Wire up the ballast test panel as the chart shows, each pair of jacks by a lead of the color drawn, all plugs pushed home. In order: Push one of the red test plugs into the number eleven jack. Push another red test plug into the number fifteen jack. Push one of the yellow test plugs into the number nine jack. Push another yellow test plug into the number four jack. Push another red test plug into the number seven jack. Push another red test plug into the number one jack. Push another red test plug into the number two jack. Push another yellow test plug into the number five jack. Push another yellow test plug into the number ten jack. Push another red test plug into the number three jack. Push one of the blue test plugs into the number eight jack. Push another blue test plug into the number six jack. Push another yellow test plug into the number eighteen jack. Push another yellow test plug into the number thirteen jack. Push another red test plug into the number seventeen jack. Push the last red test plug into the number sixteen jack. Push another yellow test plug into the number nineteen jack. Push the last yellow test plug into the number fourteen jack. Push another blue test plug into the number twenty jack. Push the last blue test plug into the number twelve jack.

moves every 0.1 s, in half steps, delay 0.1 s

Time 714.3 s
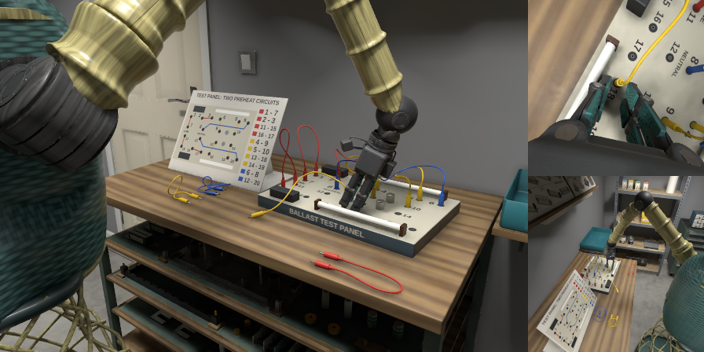C519 R553593475468593518548500588027e507438448

R500496500
R507480497
R512460493501502498500
R514436485511516495500
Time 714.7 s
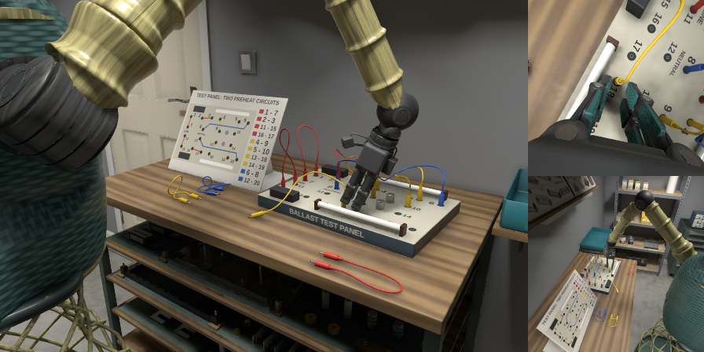C519 R554590475469593517548500588027e506437448

R513422480521532490500
R504424479529546488500
R490438482534554489500
R474452488535556494500
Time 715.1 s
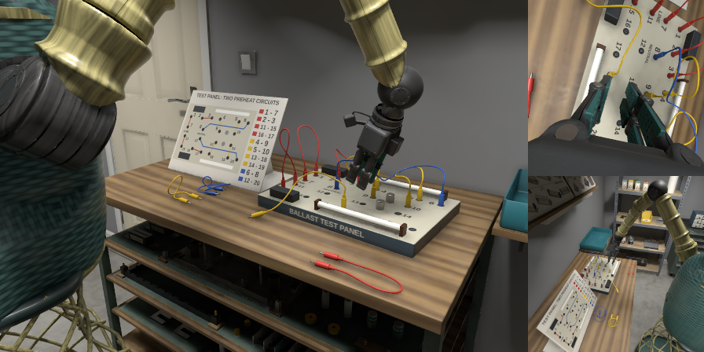C519 R556575471484590540569482570027e502424429

R465460491532554499500e510470325
R470474495522538503500e507488380
R481488500509520504500e506500437
R488498507503510502500e508504467
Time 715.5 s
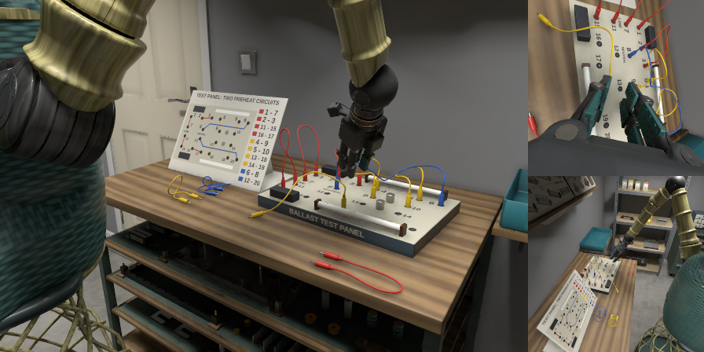C519 R550568469500581558587470540027e504417396

R489500505503508502500e509504472
R489498498505508503500e510506471
R489498498505506503500e509508468
R490500501503506502500e510508466
